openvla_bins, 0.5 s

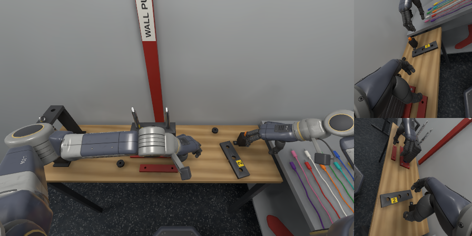R 311 110 566, -1 61 79, -89 -37 27, 68, tips 15 6 124, 24 88 126, 7 89 126, -10 40 66, -22 39 59. L 40 155 566, 1 67 75, -80 46 -39, 64, tips 15 -7 124, 24 -86 125, 6 -86 125, -10 -41 66, -22 -39 60. Base. Head 0 48. Camera 1416, 0 -67 -74

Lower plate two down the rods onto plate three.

110 148 168 136 83 74 181 128 128 128 128 128 128 128 128 128 128 128 128 128 128 128 39 114 93 127 102 101 168 128 128 128 128 128 128 128 128 128 128 128 128 128 128 128 128 128 128 128 128
